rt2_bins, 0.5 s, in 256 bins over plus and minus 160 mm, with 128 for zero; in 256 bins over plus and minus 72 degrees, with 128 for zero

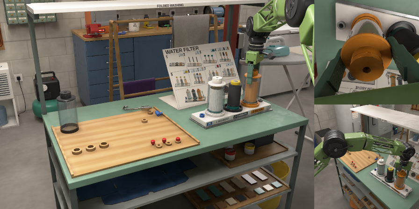R 986 -341 150, 0 0 -100, -57 82 1, 73. Base. Camera -148 559 592, 87 -33 -38, -36 -93 0

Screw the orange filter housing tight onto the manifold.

0 128 128 128 128 128 70 47 128 128 128
